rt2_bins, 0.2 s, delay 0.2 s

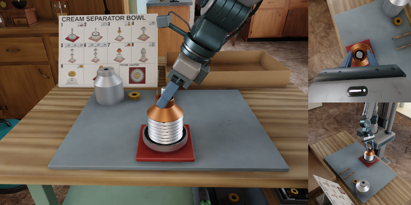R 379 311 151, 11 48 -87, 97 -23 0, 43. Base. Camera -69 308 393, 87 6 -50, 5 -100 -3

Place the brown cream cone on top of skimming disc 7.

0 128 128 128 128 128 128 96 128 128 128
